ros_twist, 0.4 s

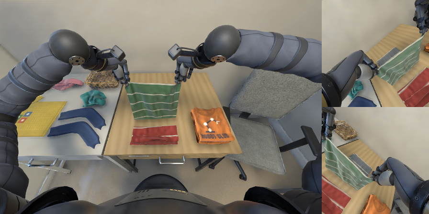R 498 -75 1107, 4 11 -99, 97 24 6, 0, tips 14 45 124, 23 49 125, 4 51 126, -12 47 122, -28 49 109. L 493 141 1102, 3 -15 -99, -98 20 -6, 0, tips 14 -43 125, 17 -52 126, 3 -48 125, -13 -47 122, -27 -49 110. Base. Head 0 52. Camera 125 0 1405, 61 0 -79, 0 -100 0

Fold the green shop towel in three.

right_twist: {linear: {x: -0.053, y: 0.000, z: -0.049}, angular: {x: -0.02, y: 0.09, z: 0.00}}
right_gripper: {position: 0.000}
right_thumb: {thumb_x: 0.000, thumb_y: 0.000, thumb_z: 0.000}
right_index: {index_x: 0.000, index_y: 0.000, index_z: 0.000}
right_middle: {middle_x: 0.000, middle_y: 0.000, middle_z: 0.000}
right_ring: {ring_x: 0.000, ring_y: 0.000, ring_z: 0.000}
right_little: {little_x: 0.000, little_y: 0.000, little_z: 0.000}
left_twist: {linear: {x: -0.051, y: -0.001, z: -0.048}, angular: {x: 0.02, y: 0.08, z: -0.01}}
left_gripper: {position: 0.000}
left_thumb: {thumb_x: 0.000, thumb_y: 0.000, thumb_z: 0.000}
left_index: {index_x: 0.000, index_y: 0.000, index_z: 0.000}
left_middle: {middle_x: 0.000, middle_y: 0.000, middle_z: 0.000}
left_ring: {ring_x: 0.000, ring_y: 0.000, ring_z: 0.000}
left_little: {little_x: 0.000, little_y: 0.000, little_z: 0.000}
cmd_vel: {linear: {x: 0.000, y: 0.000}, angular: {z: 0.000}}
head: {pan: 0.00, tilt: 0.00}
